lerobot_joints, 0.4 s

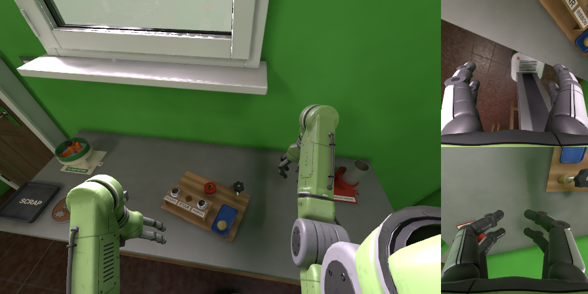R joints 24 -20 94 43 110 159 33, 446 -366 223, 0 -1 -100, 60 80 -1, 33, tips 19 -25 147, 18 24 147, -18 25 146, -18 -25 147. L joints -3 -62 96 84 106 164 -161, 343 182 202, 0 0 -100, 0 -100 0, 126, tips 18 74 147, 18 -74 147, -18 -74 147, -18 74 147. Torso joints 794. Base. Camera 110 -18 801, 67 -15 -73, -22 -98 0
{"right_j1.pos": 24.3, "right_j2.pos": -20.4, "right_j3.pos": 94.0, "right_j4.pos": 43.4, "right_j5.pos": 109.8, "right_j6.pos": 158.9, "right_j7.pos": 32.6, "right_grip.pos": 26, "right_thumb_x.pos": 18.7, "right_thumb_y.pos": -25.0, "right_thumb_z.pos": 146.6, "right_index_x.pos": 18.4, "right_index_y.pos": 24.4, "right_index_z.pos": 146.5, "right_middle_x.pos": -18.4, "right_middle_y.pos": 24.9, "right_middle_z.pos": 146.2, "right_ring_x.pos": -18.4, "right_ring_y.pos": -25.5, "right_ring_z.pos": 146.6, "left_j1.pos": -3.4, "left_j2.pos": -61.9, "left_j3.pos": 96.3, "left_j4.pos": 83.6, "left_j5.pos": 105.7, "left_j6.pos": 164.0, "left_j7.pos": -160.9, "left_grip.pos": 100, "left_thumb_x.pos": 18.4, "left_thumb_y.pos": 74.0, "left_thumb_z.pos": 146.6, "left_index_x.pos": 18.4, "left_index_y.pos": -74.1, "left_index_z.pos": 146.5, "left_middle_x.pos": -18.4, "left_middle_y.pos": -74.1, "left_middle_z.pos": 146.5, "left_ring_x.pos": -18.4, "left_ring_y.pos": 74.1, "left_ring_z.pos": 146.5, "t1.pos": 794.0, "forward.pos": 0.0, "left.pos": 0.0, "turn_left.pos": 0.0}

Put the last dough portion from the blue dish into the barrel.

{"right_j1.pos": 11.6, "right_j2.pos": -30.4, "right_j3.pos": 85.2, "right_j4.pos": 61.8, "right_j5.pos": 110.7, "right_j6.pos": 158.5, "right_j7.pos": 45.9, "right_grip.pos": 27, "right_thumb_x.pos": 18.7, "right_thumb_y.pos": -25.2, "right_thumb_z.pos": 146.7, "right_index_x.pos": 18.4, "right_index_y.pos": 24.8, "right_index_z.pos": 146.6, "right_middle_x.pos": -18.4, "right_middle_y.pos": 25.3, "right_middle_z.pos": 146.3, "right_ring_x.pos": -18.4, "right_ring_y.pos": -25.4, "right_ring_z.pos": 146.2, "left_j1.pos": -3.3, "left_j2.pos": -61.9, "left_j3.pos": 96.3, "left_j4.pos": 83.7, "left_j5.pos": 105.7, "left_j6.pos": 164.0, "left_j7.pos": -160.9, "left_grip.pos": 100, "left_thumb_x.pos": 18.4, "left_thumb_y.pos": 74.0, "left_thumb_z.pos": 146.6, "left_index_x.pos": 18.4, "left_index_y.pos": -74.1, "left_index_z.pos": 146.5, "left_middle_x.pos": -18.4, "left_middle_y.pos": -74.1, "left_middle_z.pos": 146.5, "left_ring_x.pos": -18.4, "left_ring_y.pos": 74.1, "left_ring_z.pos": 146.5, "t1.pos": 794.0, "forward.pos": 0.1, "left.pos": -0.1, "turn_left.pos": 0.0}
